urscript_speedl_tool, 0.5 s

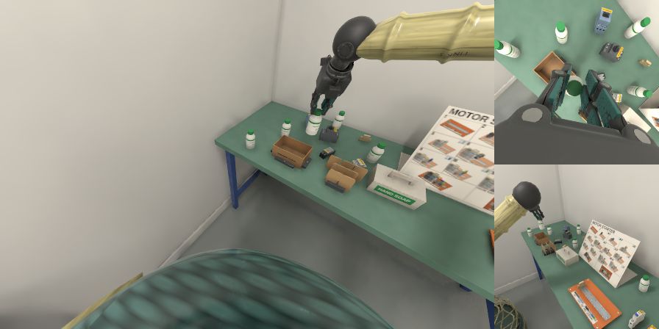R 263 295 568, 6 92 39, 99 0 -14, 27. Base. Camera 557, 0 73 68, 100 0 0

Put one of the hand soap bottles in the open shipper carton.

speedl(in_tool([-0.004, -0.042, 0.068, 0.01, 0.00, -0.01]), a=5)
rq_move(207)
set_base([0.000, 0.000, 0.000])
